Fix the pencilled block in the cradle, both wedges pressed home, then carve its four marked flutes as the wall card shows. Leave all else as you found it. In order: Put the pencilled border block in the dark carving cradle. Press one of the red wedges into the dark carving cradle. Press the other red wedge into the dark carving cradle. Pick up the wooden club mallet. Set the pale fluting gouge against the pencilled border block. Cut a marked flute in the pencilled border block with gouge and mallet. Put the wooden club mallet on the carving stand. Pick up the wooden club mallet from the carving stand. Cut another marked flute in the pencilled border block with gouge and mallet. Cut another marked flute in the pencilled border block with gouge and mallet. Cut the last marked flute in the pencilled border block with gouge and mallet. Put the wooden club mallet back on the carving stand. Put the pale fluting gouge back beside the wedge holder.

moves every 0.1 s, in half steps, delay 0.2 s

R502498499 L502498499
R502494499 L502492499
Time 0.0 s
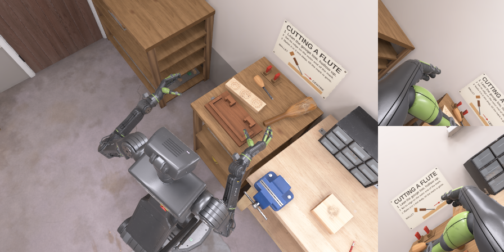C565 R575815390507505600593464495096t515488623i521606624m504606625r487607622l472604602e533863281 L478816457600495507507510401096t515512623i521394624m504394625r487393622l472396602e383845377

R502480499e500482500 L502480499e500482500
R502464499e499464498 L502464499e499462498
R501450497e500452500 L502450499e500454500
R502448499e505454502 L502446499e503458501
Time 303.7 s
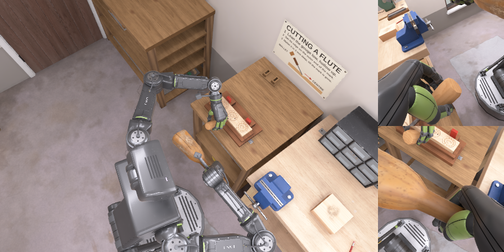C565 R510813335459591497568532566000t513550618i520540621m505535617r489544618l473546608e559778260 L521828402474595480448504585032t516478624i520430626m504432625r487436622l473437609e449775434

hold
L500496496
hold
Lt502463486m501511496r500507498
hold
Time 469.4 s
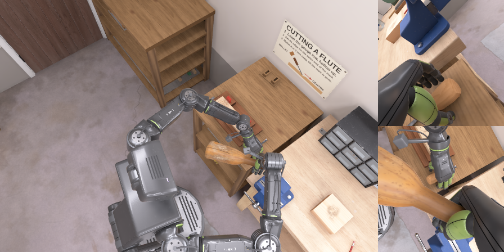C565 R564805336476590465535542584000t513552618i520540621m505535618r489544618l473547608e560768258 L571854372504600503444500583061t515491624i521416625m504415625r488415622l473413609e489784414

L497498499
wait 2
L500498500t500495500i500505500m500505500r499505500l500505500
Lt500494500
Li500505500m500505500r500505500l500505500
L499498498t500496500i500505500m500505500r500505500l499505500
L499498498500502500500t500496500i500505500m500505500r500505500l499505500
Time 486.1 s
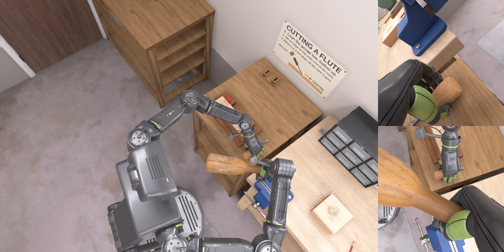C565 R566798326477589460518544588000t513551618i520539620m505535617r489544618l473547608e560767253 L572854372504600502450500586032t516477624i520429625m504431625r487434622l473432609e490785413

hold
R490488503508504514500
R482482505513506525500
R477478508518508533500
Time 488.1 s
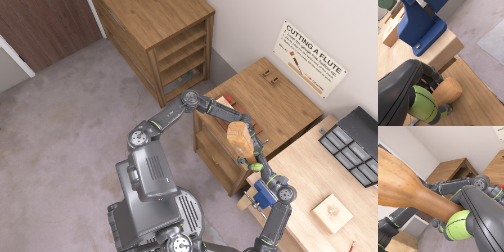C565 R542769339403511523524502597000t513551618i520538620m505535617r489544618l473547608e553797242 L572854372504600502450500586032t516477624i521429625m503431625r488435621l473433609e491785413

R485466506520510533500e480540506
R488470504515508528500e481534508
R488476502512506523500e484528509
R491484500508504514500e492516507
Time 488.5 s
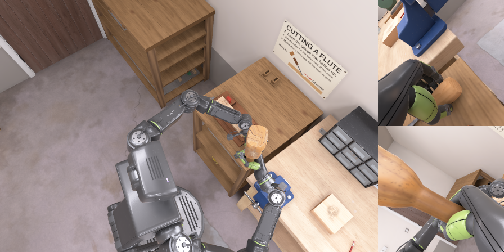C565 R539760341407480530532494595000t513552618i520538620m505535617r489544618l473547609e549807241 L572854372504600502450500586032t516477624i521429625m503431625r488435621l473433609e491785413

R496492500502502504500e500502504
R497494499498500496500e505494504
R497496499498500492500e505492504
R495496498498500492500e504494503
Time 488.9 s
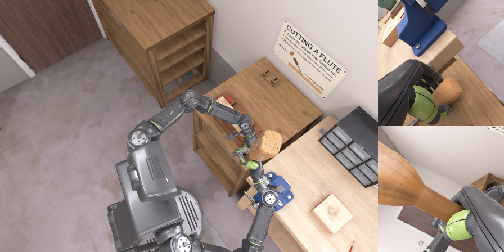C565 R539757342411466531536492593000t513552618i520538620m505535617r489544618l473548609e546812242 L572854372504600502450500586032t516477624i521429625m503431625r488435621l473433609e491785413

R495496498496500493500
hold
R497496499497500495500
hold
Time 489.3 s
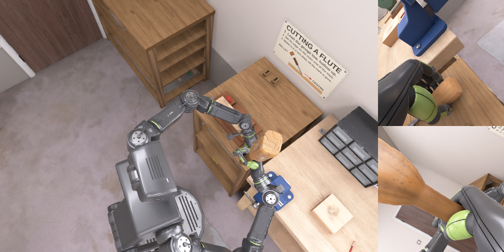C565 R539757342410469531535492593000t513552618i520538620m505535617r489544618l473548609e546812242 L572854372504600502450500586032t516477624i521429625m503431625r488435621l473433609e491784413

Rt509525485i497477483m500500501r499501501
Rt508519491i497480487m500502502r499502501 Lt500465487m501513495
Rt507512496i498484490m500504503
Rt506505500i498486492m499506504r500502501l501500500
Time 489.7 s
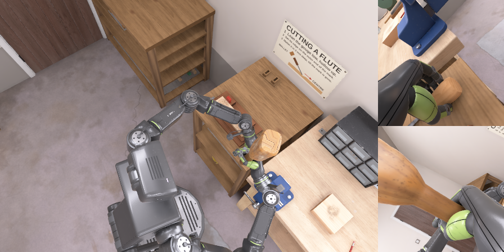C565 R539757342410470532535493593000t513552618i520539620m505535618r489544619l473548609e546811242 L572854372504600502450500586032t516477624i521429625m503431625r488435621l473433609e491784413

Rt505498503i499492496m499508505r500502501
Rt504495504i500498499m499509506r500503502l500501500
Rt504493505i500499500m499510506
Rt503492505i499500500
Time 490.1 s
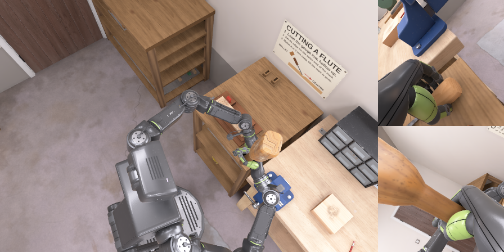C565 R539757342410470532535493593000t513551618i520540621m505535618r488547620l474549609e546811242 L572854372504600502450500586032t515477624i521430625m504431625r487435621l473433609e491784413

Rt503491505i499499500r499501500l500501500
Ri499499500m499510506
Rt503490505
R496496500i500499500l500501500
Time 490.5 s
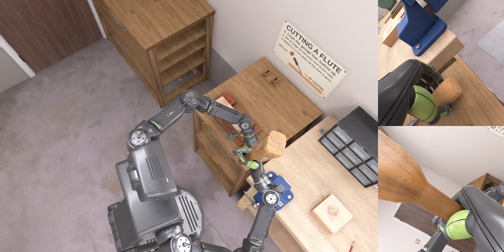C565 R539757342410470532535493593000t513551619i521544623m505536618r488549621l473551609e546811242 L572854372504600502450500586032t515477624i521430625m504431625r487435621l473433609e491784413

R496496505
Rt503489505
Ri499500500
Rl501496499
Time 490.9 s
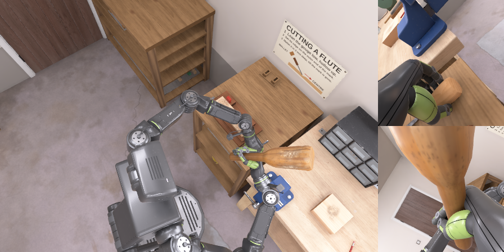C565 R539758342411468532536493593000t514550619i521543623m505536619r487550621l473556610e546812242 L572854372504600502450500586032t515478624i521430625m504431625r488435621l473433609e491784413

R495496498499500489500t502490505m499510506
R497496499498500488500
R497496499496500484500
R496500500493500479500
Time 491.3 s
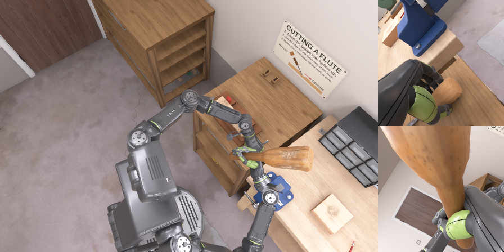C565 R538757342410469531535492593000t513550619i521544623m505536619r487550621l473556610e546812243 L572854372504600502450500586032t515478624i521430625m504431625r488435621l473433609e491784413

R495502498491500471500
R495504498488500465500
R495504498488500461500
R496506497487500459500
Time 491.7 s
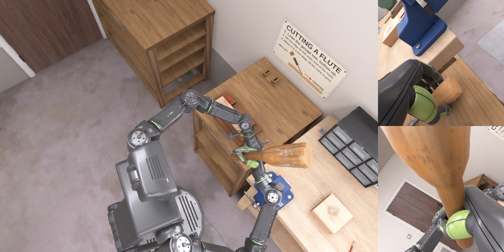C565 R538759343407482532534492594000t513550619i521544623m505536619r487550621l473556611e548809242 L572854372504600502450500586032t515478624i521430625m504431625r488435621l473433609e491784413

R497506499487500459500
R499506498487500459500
R499506498487502459500
R499506498488502461500
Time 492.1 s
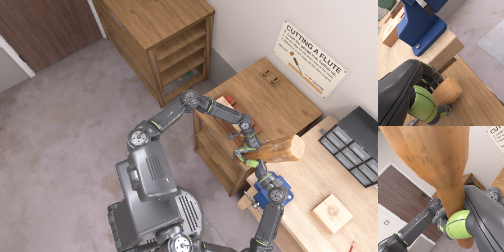C565 R538762343406508533532491594000t513550619i521544623m505536619r487550621l472556610e552801242 L572854372504600502450500586032t515478624i521430625m504431625r488435621l473433609e491784413

R498504496489500463500
R501502497489500467500
R501502497491500471500
R499500498491500475500
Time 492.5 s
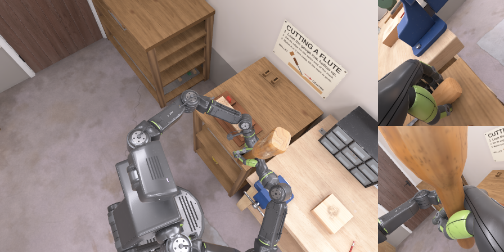C565 R538766342411533531530490595000t513551619i521544623m505536619r487550621l472556610e555793241 L572854372504600502450500586032t515478624i521430625m504431625r488435621l473433609e491784413

R499500498494500480500
R499498498496500484500
hold
hold
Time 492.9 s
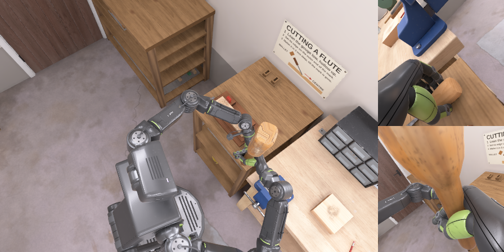C565 R539767342417547529529491595000t513551619i521544623m505536619r487550621l472555610e556788241 L572854372504600502450500586032t515478624i521430625m504431625r488435621l473433609e491784413

R499496498499500498500
hold
R497498499501500502500t502491504m499508505l501498499
Rt501497502i500499500m500503502l500499500
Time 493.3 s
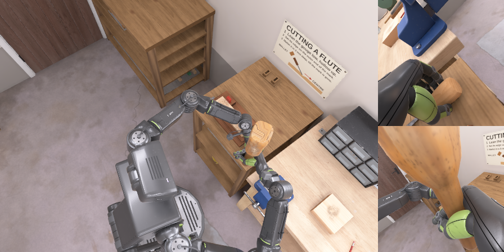C565 R540767342418549529529491595000t513551619i521544624m505537619r487550621l473554610e557787241 L572854372504600502450500586032t515478624i521430625m504431625r488435621l473433609e491784413

Rt500499500i500501500m500501500r500501500l500501500
Rt500497500i500503500m500503500r500503500l499503500
Rt500494501i500504500m500506501r500505500l501504500
Rt500483504i501515501m499520506r500510500l500508500
